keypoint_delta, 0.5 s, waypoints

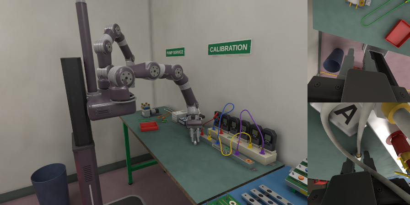R 231 511 1001, -2 87 -49, 100 1 -4, 23. L -191 230 1472, 0 100 0, 51 0 -86, 23. Base. Camera 533, -1 25 97, 100 5 0

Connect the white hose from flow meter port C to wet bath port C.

R500501500522500500477499502 L500500500 B500500500
